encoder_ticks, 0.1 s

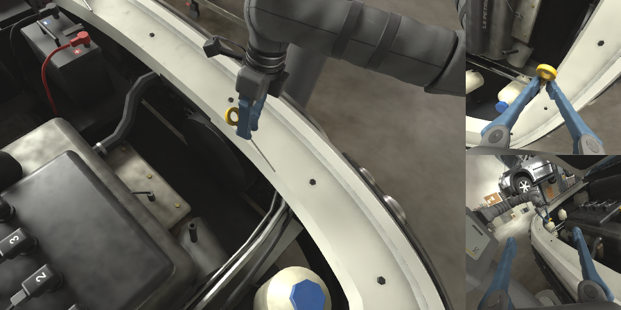R joints -4 41 32 129 -84 94 -57, 364 -245 1139, 26 96 -12, 93 -28 -22, 124. L joints 90 55 -92 114 -134 107 -40, 505 280 956, 13 9 -99, -89 -42 -15, 13. Camera 765 539 1481, -33 -37 -87, -82 56 7
2001,2510,2416,3519,1089,3118,1397,124,3071,2679,999,3345,523,3269,1593,13

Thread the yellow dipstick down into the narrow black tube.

2002,2511,2416,3519,1089,3118,1397,124,3005,2746,1084,3310,590,3125,1613,0
